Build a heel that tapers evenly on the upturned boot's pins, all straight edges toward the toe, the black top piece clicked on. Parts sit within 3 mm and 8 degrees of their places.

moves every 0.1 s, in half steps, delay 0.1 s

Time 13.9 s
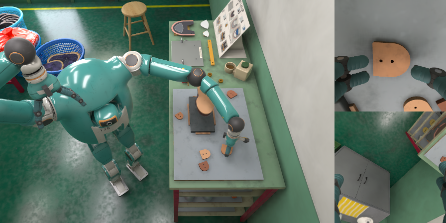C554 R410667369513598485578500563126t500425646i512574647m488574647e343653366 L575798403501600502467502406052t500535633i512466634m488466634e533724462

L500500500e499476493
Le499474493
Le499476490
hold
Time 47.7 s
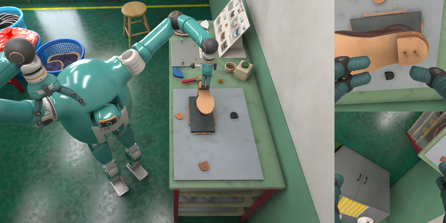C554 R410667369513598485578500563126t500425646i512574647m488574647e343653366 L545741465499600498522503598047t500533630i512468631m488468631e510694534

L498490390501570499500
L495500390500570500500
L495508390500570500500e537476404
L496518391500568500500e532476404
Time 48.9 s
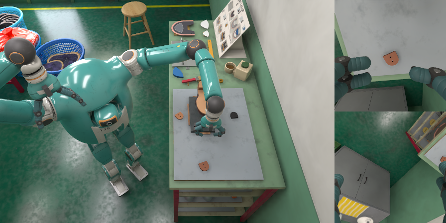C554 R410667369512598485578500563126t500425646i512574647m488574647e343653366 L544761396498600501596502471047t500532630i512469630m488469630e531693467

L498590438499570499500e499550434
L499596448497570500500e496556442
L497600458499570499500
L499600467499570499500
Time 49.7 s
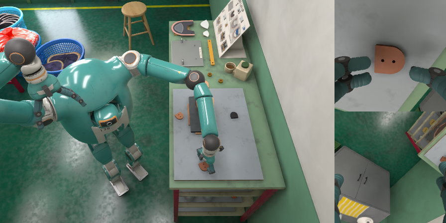C554 R410667369512598485578500563126t500425646i512574647m488574647e343653366 L544800380499600502532502405047t500532630i512469630m488469630e529717447

hold
L499502499500502500500
hold
L500500500
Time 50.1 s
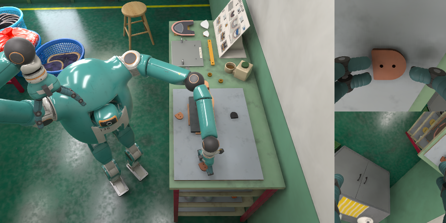C554 R410667369513598485578500563126t500425646i512574647m488574647e343653366 L543801380499600502528502404047t500532630i512469630m488469630e529717447

hold
hold
hold
L497504500500494500500
L493510501500490500500
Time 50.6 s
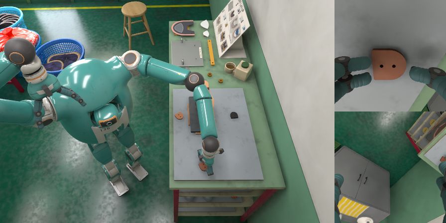C554 R410667369513598485578500563126t500425646i512574647m488574647e343653366 L544801380499600502528502404047t500532630i512469630m488469630e529717447

L493516501500492500500
L497518500
L500512500
hold
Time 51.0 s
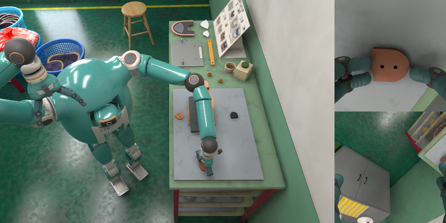C554 R410667369513598485578500563126t500425646i512574647m488574647e343653366 L542804380499600502534502406047t500532630i512469630m488469630e529719447

hold
Lt500497500i500505500m500505500
hold
Lt500497500i500505500m500505500
Lt500497499i500501500m500501500
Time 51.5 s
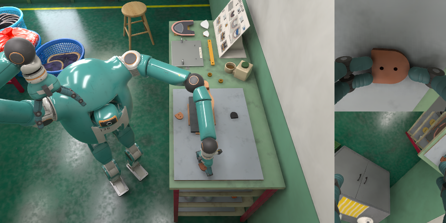C554 R410667369513598485578500563126t500425646i512574647m488574647e343653366 L542805381499600502533502406042t500531630i512472630m488472630e529719447

Lt500495498i500501499m500501499
Lt500494498i500502499m500502499
hold
L500500500i500503499
hold
Lt500494498i500504499m500504499
hold
Lt500492498i500505499m500505499
hold
L500494500t500492497i500506498m500506498
L501484501
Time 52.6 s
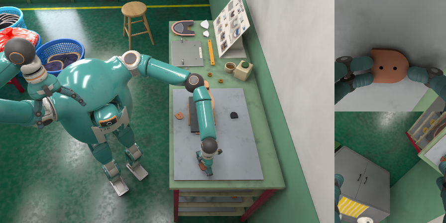C554 R410667369513598485578500563126t500425646i512574647m488574647e343653366 L542804380499600502533502406041t500529630i512471631m488471631e529719447

L501466501500494500500t500491496i500508497m500508497
L500448503500484500500
L500428506500468500500
L501410510500450500500t500489495i500509497m500509497
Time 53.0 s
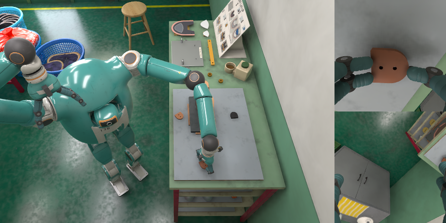C554 R410667369513598485578500563126t500425646i512574647m488574647e343653366 L543798381499600502539502408041t500529630i512471631m488471631e529715449

L503400517499440501500
L501400524500438503500e504436535
L501402533501438501500t500488494i500511496m500510496
L503406542501438501500
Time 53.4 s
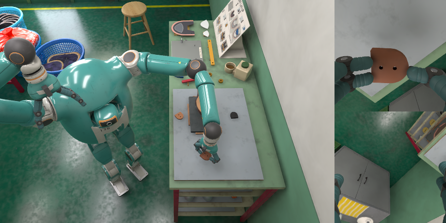C554 R410667369513598485578500563126t500425646i512574647m488574647e343653366 L543777384498600501573502432041t500529630i512471631m488471631e531702455

L503408551500436500500
L502416559500436500500
L504424569501438501500
L504432578501438501500
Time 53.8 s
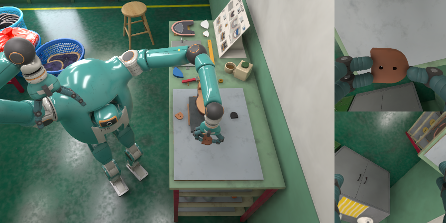C554 R410667369513598485578500563126t500425646i512574647m488574647e343653366 L543757395499600500596501473041t500529630i512471631m488471631e531691468

L504442583501438501500
L505452591500438500500
L505462596500436500500
L505472599501436501500
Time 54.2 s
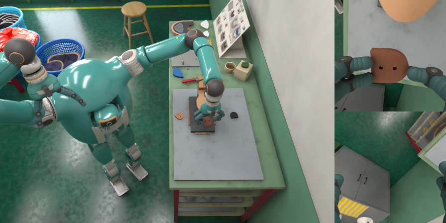C554 R410667369513598485578500563126t500425646i512574647m488574647e343653366 L544744414499600499598502520041t500529630i512471631m488471631e529686487

L505482602500438503500
L504488603499438501500
L505494605500438500500
L505502605501438501500
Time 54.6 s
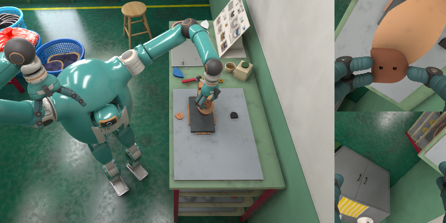C554 R410667369513598485578500563126t500425646i512574647m488574647e343653366 L544739436498600498578503563041t500529630i512471631m488471631e524687508

L504510603501438501500
L505514602501438501500
L504518600501438501500
L504520598500440500500e450530569
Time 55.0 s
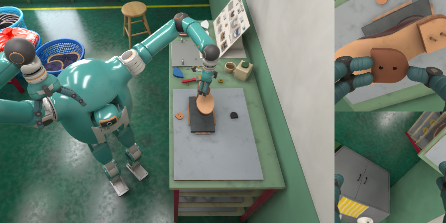C554 R410667369513598485578500563126t500425646i512574647m488574647e343653366 L545741459499600498540502591041t500529630i512471631m488471631e515692527

L504520581500450500500
L503514554500466500500
L501510530503482500500
L501502510
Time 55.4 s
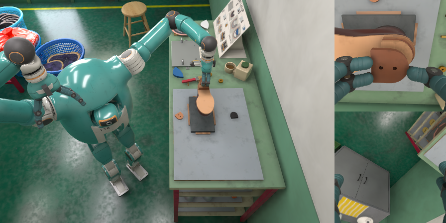C554 R410667370513598485578500563126t500425646i512574647m488574647e343653366 L545745476500600497504503600041t500529630i512471631m488471631e506697539

hold
hold
hold
L501504499
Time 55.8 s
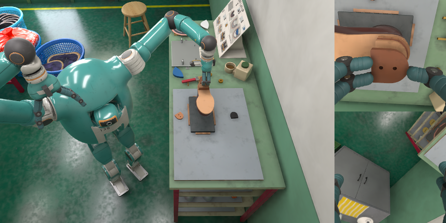C554 R410667369513598485578500563126t500425646i512574647m488574647e343653366 L545746477500600498502502600041t500529630i512471631m488471631e505697540

L501508499500502500500
L501510501
L500510500
L500508500
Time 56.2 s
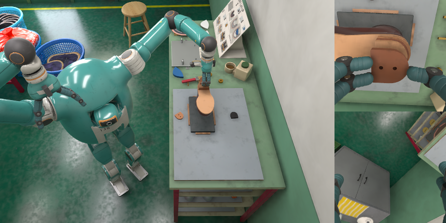C554 R410667369513598485578500563126t500425646i512574647m488574647e343653366 L546747478500600498502502600041t500529630i512471631m488471631e505697540

L500508500
L500510500
L500510500
L500510500
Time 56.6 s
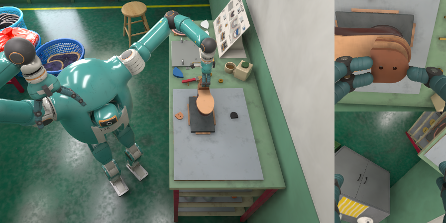C554 R410667369513598485578500563126t500425646i512574647m488574647e343653366 L545749477500600498502502600041t500529630i512471631m488471631e505697540

L500510500
L500508500
L500508500
L500510500
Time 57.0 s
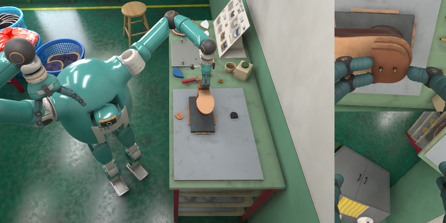C554 R410667369513598485578500563126t500425646i512574647m488574647e343653366 L545751477500600498502502600041t500529630i512471631m488471631e505697540

L500510500
hold
hold
hold
